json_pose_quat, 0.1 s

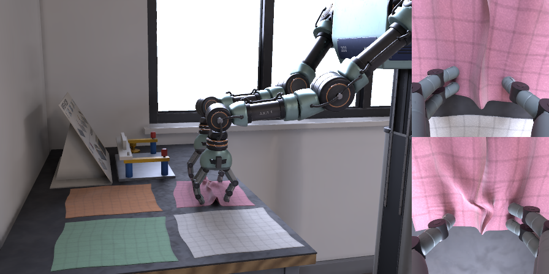R 580 -92 18, 3 10 -99, 100 -9 2, 68, tips 0 -42 146, 12 44 147, -12 42 146. L 602 100 18, 3 -7 -100, -100 4 -3, 56, tips 0 37 145, 12 -35 146, -12 -36 147. Base. Camera 874 1247 426, -21 -96 -19, -98 21 1
{"right": {"position": [0.580, -0.092, 0.018], "rotation": [0.028, -0.735, -0.676, -0.044], "gripper": 0.068, "thumb": [0.000, -0.042, 0.146], "index": [0.012, 0.044, 0.147], "middle": [-0.012, 0.042, 0.146]}, "left": {"position": [0.602, 0.100, 0.018], "rotation": [0.016, 0.693, -0.720, 0.035], "gripper": 0.056, "thumb": [0.000, 0.037, 0.145], "index": [0.012, -0.035, 0.146], "middle": [-0.012, -0.036, 0.147]}, "base": [0.000, 0.000, 0.000]}

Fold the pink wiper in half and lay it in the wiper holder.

{"right": {"position": [0.579, -0.092, 0.015], "rotation": [0.031, -0.736, -0.675, -0.041], "gripper": 0.092, "thumb": [0.000, -0.057, 0.145], "index": [0.012, 0.051, 0.147], "middle": [-0.012, 0.055, 0.146]}, "left": {"position": [0.601, 0.100, 0.016], "rotation": [0.015, 0.693, -0.720, 0.035], "thumb": [0.000, 0.037, 0.146], "index": [0.012, -0.036, 0.146]}}
